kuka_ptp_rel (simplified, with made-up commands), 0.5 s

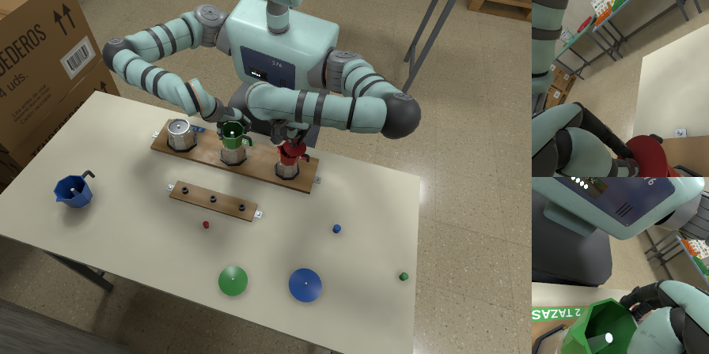R joints 101 45 -67 107 -78 89 94, 367 7 118, 0 0 -100, -78 63 0, 59, tips 7 3 105, 21 75 106, 1 74 105. L joints 117 66 -83 123 -101 143 -12, 340 196 151, 0 1 -100, 78 -63 0, 0, tips 12 -32 105, 13 -48 106, 5 -37 61. Torso joints 166. Base. Camera 884 354 821, -50 -22 -83, -46 89 4

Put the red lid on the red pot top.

R: PTP_REL {A1 0.02, A2 0.00, A3 0.02, A4 0.08, A5 -0.01, A6 -0.04, A7 0.10}
R: GRIP(44.1)
R: SET_index({index_x -0.1, index_y -1.5, index_z -0.2})
R: SET_middle({middle_x 0.2, middle_y 1.2, middle_z 0.8})
L: PTP_REL {A1 -0.89, A2 -2.62, A3 0.87, A4 0.37, A5 0.30, A6 -1.49, A7 1.30}
SET_base({forward 0.2, left 0.2, turn_left 0.04})
